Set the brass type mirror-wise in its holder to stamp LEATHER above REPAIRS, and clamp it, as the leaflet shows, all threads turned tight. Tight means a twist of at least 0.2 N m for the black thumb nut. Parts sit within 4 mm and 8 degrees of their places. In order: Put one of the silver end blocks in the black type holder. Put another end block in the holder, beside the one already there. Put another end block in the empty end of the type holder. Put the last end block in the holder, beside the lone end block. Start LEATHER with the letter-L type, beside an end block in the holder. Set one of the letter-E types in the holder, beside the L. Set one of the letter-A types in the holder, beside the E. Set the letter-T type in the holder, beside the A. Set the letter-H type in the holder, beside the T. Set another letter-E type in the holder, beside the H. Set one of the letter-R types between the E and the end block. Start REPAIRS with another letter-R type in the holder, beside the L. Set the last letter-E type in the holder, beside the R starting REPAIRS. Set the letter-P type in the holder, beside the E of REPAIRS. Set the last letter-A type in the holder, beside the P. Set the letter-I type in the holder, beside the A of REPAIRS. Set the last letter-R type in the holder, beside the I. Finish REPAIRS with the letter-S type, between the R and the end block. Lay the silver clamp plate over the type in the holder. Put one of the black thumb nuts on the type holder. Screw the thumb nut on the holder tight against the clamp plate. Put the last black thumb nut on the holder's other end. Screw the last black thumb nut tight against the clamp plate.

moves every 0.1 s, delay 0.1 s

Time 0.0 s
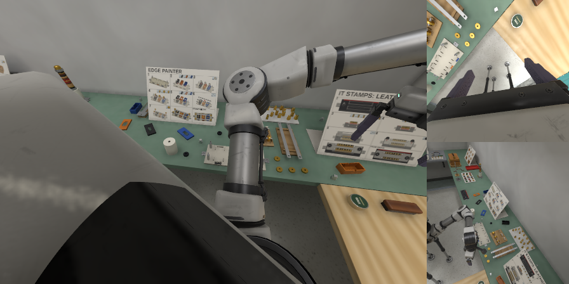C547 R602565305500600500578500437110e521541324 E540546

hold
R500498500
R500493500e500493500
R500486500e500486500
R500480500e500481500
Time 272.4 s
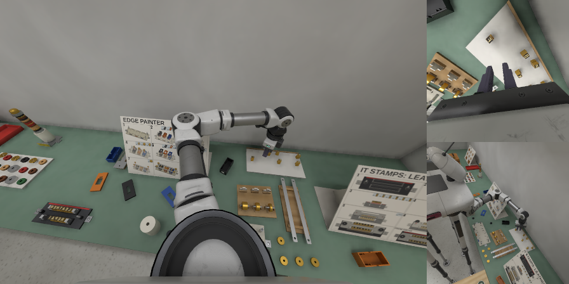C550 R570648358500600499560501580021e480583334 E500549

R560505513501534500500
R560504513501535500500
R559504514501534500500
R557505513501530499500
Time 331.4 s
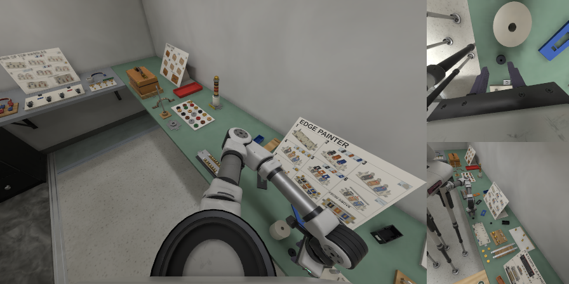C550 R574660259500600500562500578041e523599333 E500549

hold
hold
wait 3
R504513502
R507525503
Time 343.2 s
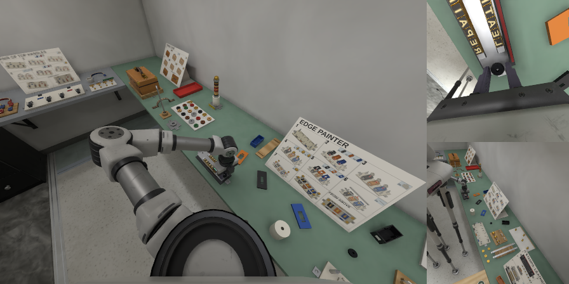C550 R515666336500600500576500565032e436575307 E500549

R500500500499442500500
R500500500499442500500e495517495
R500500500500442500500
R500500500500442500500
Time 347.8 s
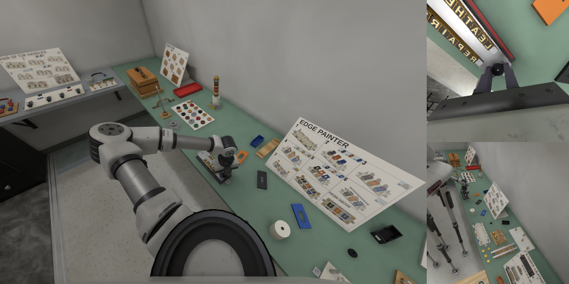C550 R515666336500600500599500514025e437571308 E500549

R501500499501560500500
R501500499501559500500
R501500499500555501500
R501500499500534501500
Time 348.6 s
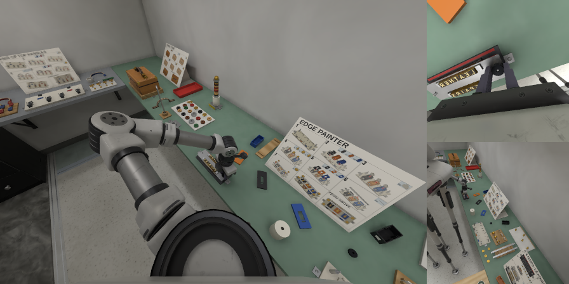C550 R515666336500600500548500412025e440565310 E500549

R501500499500500500507
hold
hold
hold
hold
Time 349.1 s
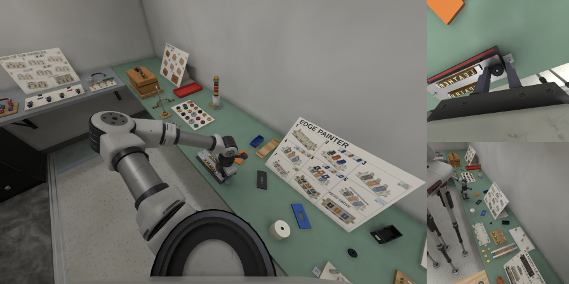C550 R515666336500600500548500412032e440565311 E500549

R500500500500495500500
R500500500500475500500e494506497
R500500500500453500500
R500500500500443500500
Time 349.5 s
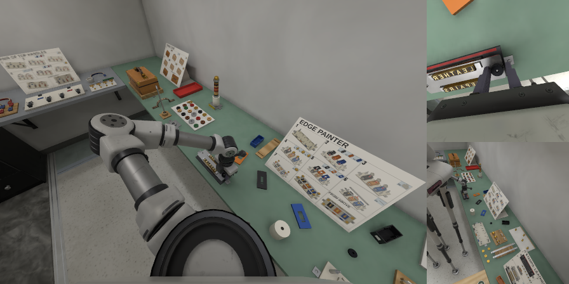C550 R515666336500600500569500428032e440566310 E500549

R500500500500441500500
R500500500500441499500
R500500500500441499500e493512495
R499500500499441500500
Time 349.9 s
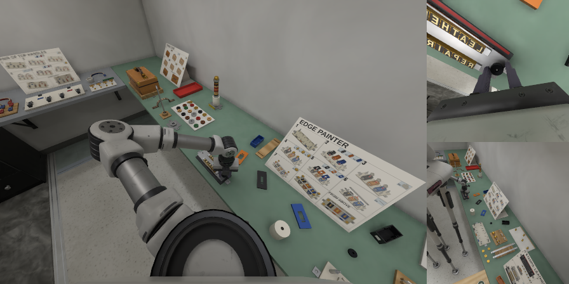C550 R515666336500600500600500508032e438570309 E500549

R500500500499441500500
R500500501500441500500
R500500500500441500500e494515495
R500500500500441500500
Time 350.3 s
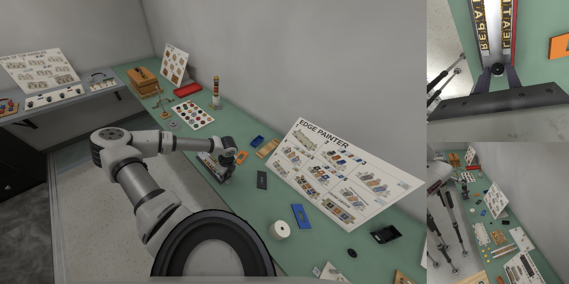C550 R515667336500600500556500583032e436575308 E500549

R500500500500441500500
R500500500500441500500
R500500500500441499500
R500500500500441499500e497519494
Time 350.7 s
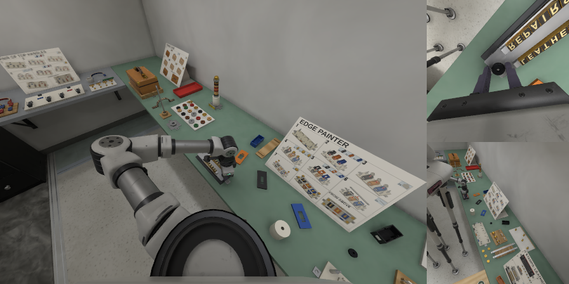C550 R515666336500600500470500596032e434581306 E500549

R500500500499441500500
R500500500499441500500
R500500500500441500500
R500500500500441500500
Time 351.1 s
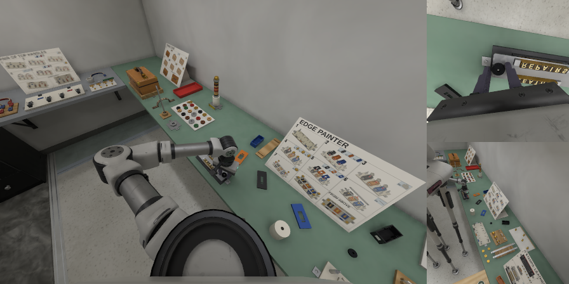C550 R515666336500600500407500537032e433589304 E500549

R500500500500441500500e499521494
R500500500500441500500
R500501500500441500500
R500500500500441500500
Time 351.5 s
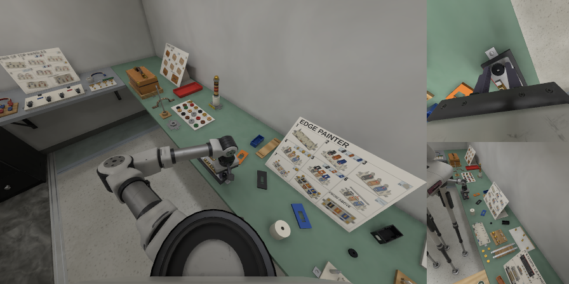C550 R515666336500600500413500450032e433597301 E500549

R500500500500441500500
R500500500499441500500e503525492
R500500500499445500467
R500501500500466500500
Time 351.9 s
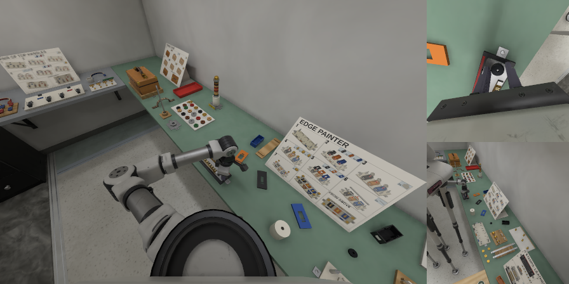C550 R515666336500600500484500401032e434607298 E500549

R500501500500488500500
hold
hold
hold
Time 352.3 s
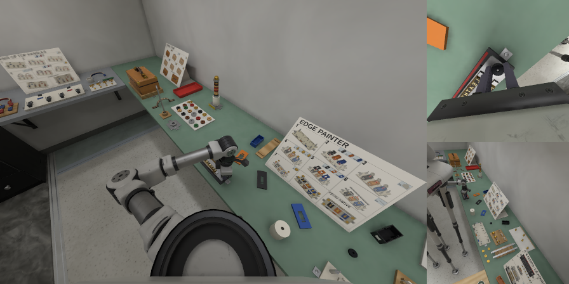C550 R515666336500600500504500400025e434611297 E500549

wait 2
R500499500500525500500
R500500500500550500500
R500500500501559500500
R500499500501559500500
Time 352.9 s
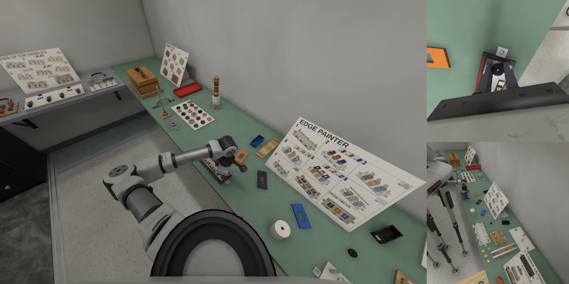C550 R515666336500600500457500410025e434606298 E500549

R500499500501559500500e499480506
R501499500501559500500
R501499500501559500500
R501499500501559500500
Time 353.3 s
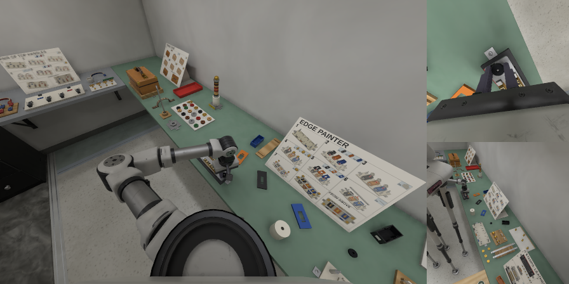C550 R515666336500600500403500477025e433596301 E500549

R501499499500559500500e501484505
R501499499500559500500
R501499499501559500500
R501499499501559500500
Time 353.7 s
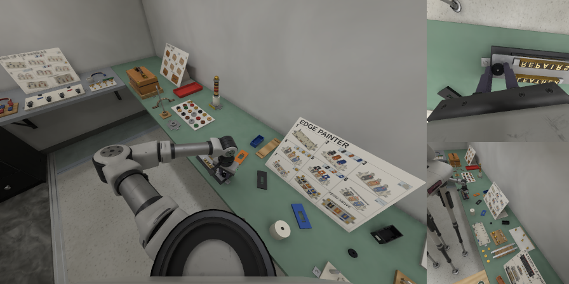C550 R515666336500600500421500561025e433589303 E500549

R501499499500559500500
R501499499500559501500e503486505
R501499499500560501500
R501499499500560500500
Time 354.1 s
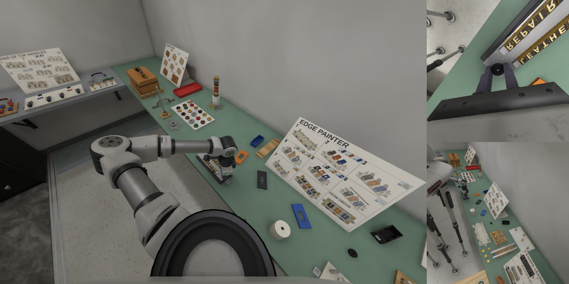C550 R515666336500600500498500600025e434581306 E500549

R501499499500559500500
R501499499500559500500
R501499499500559500500
R501499499500559500500e502491502
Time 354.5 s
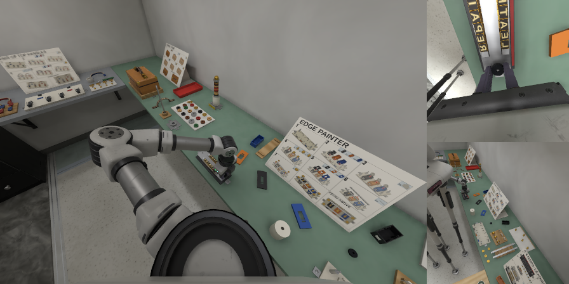C550 R515666336500600500577500564025e436574308 E500549

R501499499500559500500
R501499499500559500500
R501499499501559500500
R501499499501559500500
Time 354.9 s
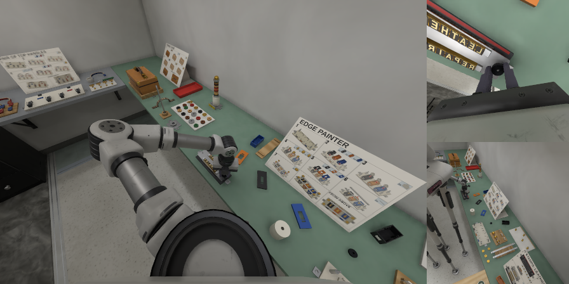C550 R515666336500600500598500480025e438570309 E500549

R501499499500560500500
R501499499500555500500
R501499499500534500500e502497501
R501499499500512500500
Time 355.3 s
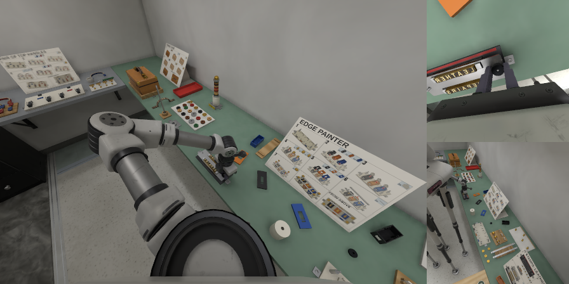C550 R515666336500600500552500415025e440565310 E500549

R501499499500502500500
hold
R501499499500500500510
R501499499500500500508
hold
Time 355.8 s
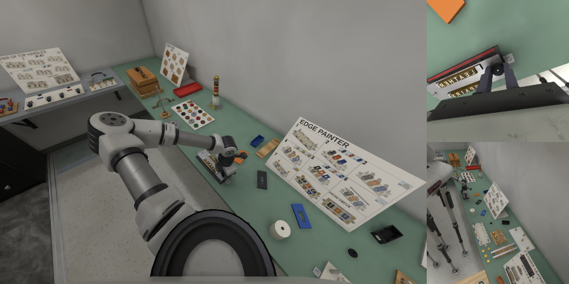C550 R515666336500600500548500412025e440565310 E500549

hold
R500500500500495500500
R500500500500475500500
R499500500500454500500
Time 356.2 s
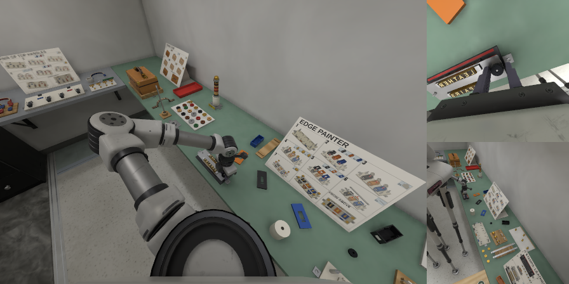C550 R515666336500600500550500413033e440565310 E500549

R499500500500445500500
R500500500499443500500e494511497
R500500500499443500500
R500500501500443500500
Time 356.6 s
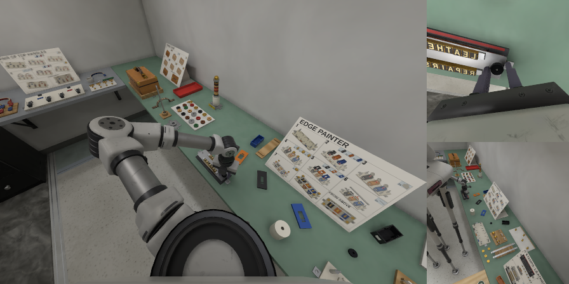C550 R515666336500600500596500472033e438569309 E500549

R500500500500443500500
R500500500500442500500
R500500500500442499500e495516495
R500500500500443499500
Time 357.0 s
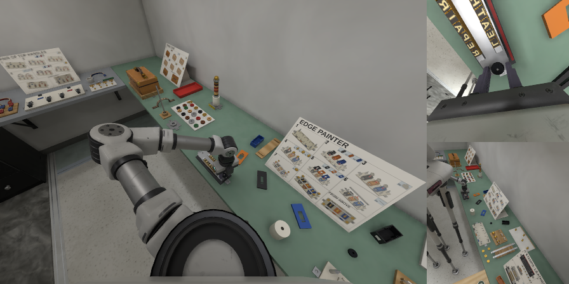C550 R515666336500600500583500556033e437573308 E500549

R500500500499443500500
R500500501499443500500
R500501500500443500500
R500500500500443500500e496517495
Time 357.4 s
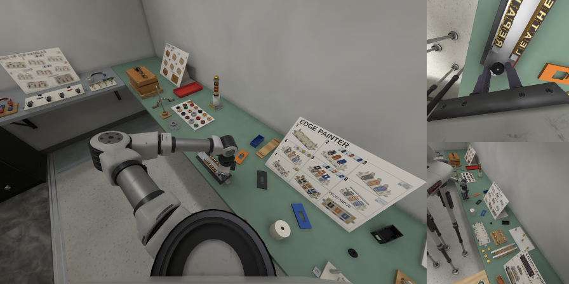C550 R515666336500600500511500599033e435579306 E500549

R500500500500442500500
R500500500500442500500
R500500500500443500500
R500500500500443500500
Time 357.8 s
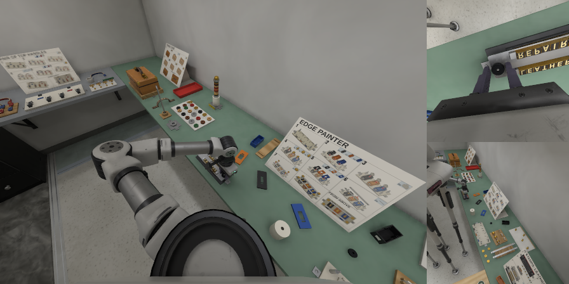C550 R515666336500600500431500572033e434586304 E500549

R500500500500443500500
R500500500500443500500
R500500500500443500500e499520494
R500500500500447499467
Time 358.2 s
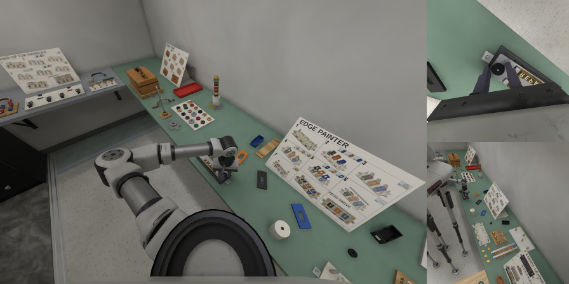C550 R515666336500600500400500494033e433593303 E500549

R500500500500467500500
R500500500500488500500
R501500500500498500500
R500500500
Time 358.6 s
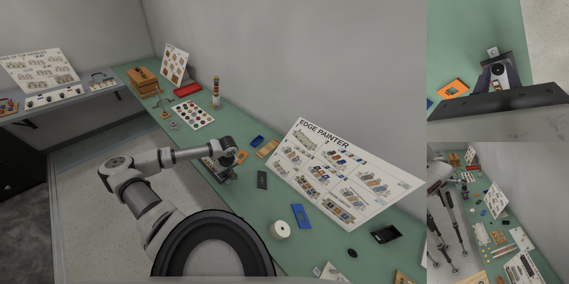C550 R515666336500600500416500446028e433598301 E500549

hold
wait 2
R500500500500524500500
R500500500500548500500
R500500500500557500500e500483505
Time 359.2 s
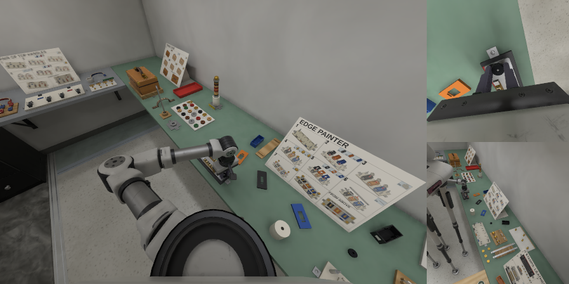C550 R515666336500600500409500458025e433597301 E500549

R501500500500557500500
R501500500501557500500
R501500500501557500500
R501500500500557500500
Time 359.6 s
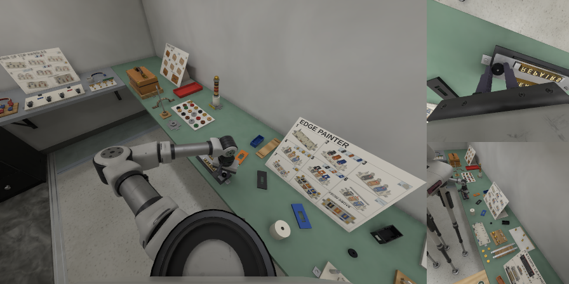C550 R515666336500600500409500542025e433589304 E500549

R501500500500557500500e504487505
R501500500501558500500
R501500500501558500500
R501500499500557500500
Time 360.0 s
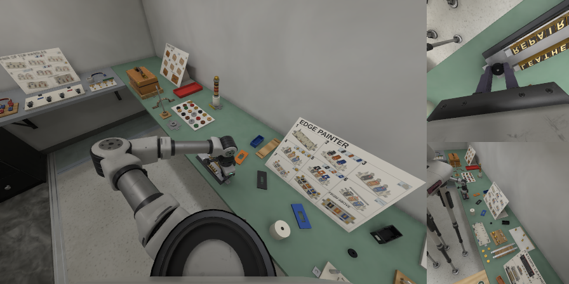C550 R515666336500600500473500596025e434582305 E500549

R501500499500557500500
R501500499500557500500e505491504
R501500499501557500500
R501500499501558500500
